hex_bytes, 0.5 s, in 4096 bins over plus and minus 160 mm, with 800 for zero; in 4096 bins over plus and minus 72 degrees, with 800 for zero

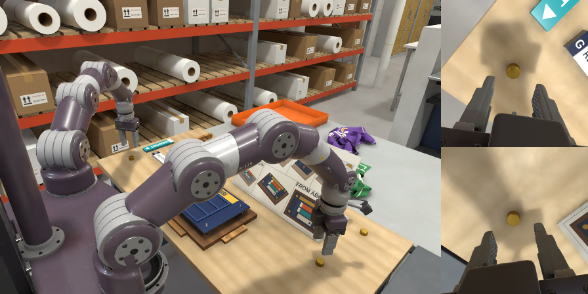R 304 630 621, 0 100 0, -11 0 99, 50. L -397 631 1207, 1 100 0, 97 -1 -26, 50. Base. Camera 714, 1 47 88, 100 -2 0

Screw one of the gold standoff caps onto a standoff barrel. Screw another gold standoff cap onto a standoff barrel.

7B27DDA5C8008008007797D87E6A52800800800768800800800
